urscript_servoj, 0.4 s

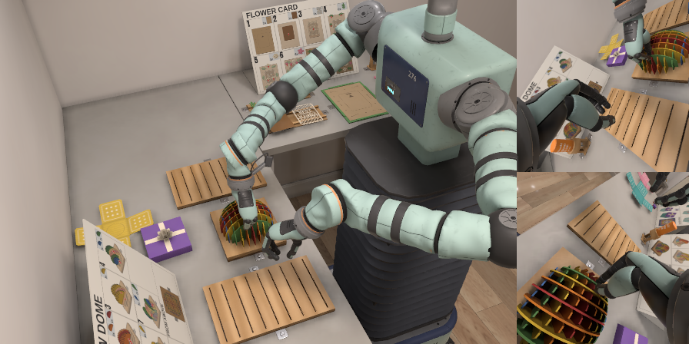R joints 61 11 -45 68 85 -94 -3, 506 38 78, 1 -26 -97, 13 96 -26, 0, tips 12 32 105, 14 44 106, 5 38 55. L joints 63 77 -66 117 79 -56 50, 486 227 170, 0 0 -100, -88 48 0, 13, tips 13 -26 104, 18 -52 105, 3 -52 105. Torso joints 282. Base. Camera 721 828 972, -22 -72 -66, -94 33 -4
servoj([1.0658, 0.1982, -0.7823, 1.1905, 1.4770, -1.6396, -0.0442]) # right
rq_move(255) # right
set_thumb([0.012, 0.032, 0.105]) # right
set_index([0.014, 0.044, 0.106]) # right
set_middle([0.005, 0.038, 0.055]) # right
servoj([1.1005, 1.3389, -1.1445, 2.0339, 1.3750, -0.9730, 0.8720]) # left
rq_move(213) # left
set_thumb([0.013, -0.026, 0.104]) # left
set_index([0.018, -0.052, 0.105]) # left
set_middle([0.003, -0.052, 0.105]) # left
set_torso([0.282])
set_base([0.000, 0.000, 0.0000])

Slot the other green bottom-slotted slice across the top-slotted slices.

servoj([1.1021, 0.2110, -0.7752, 1.2300, 1.5230, -1.6963, 0.0293]) # right
rq_move(231) # right
set_thumb([0.013, 0.025, 0.105]) # right
set_index([0.013, 0.055, 0.105]) # right
set_middle([0.005, 0.037, 0.059]) # right
servoj([1.1003, 1.3400, -1.1443, 2.0351, 1.3746, -0.9729, 0.8726]) # left
rq_move(212) # left
set_thumb([0.013, -0.026, 0.105]) # left
set_base([0.000, 0.000, -0.0001])
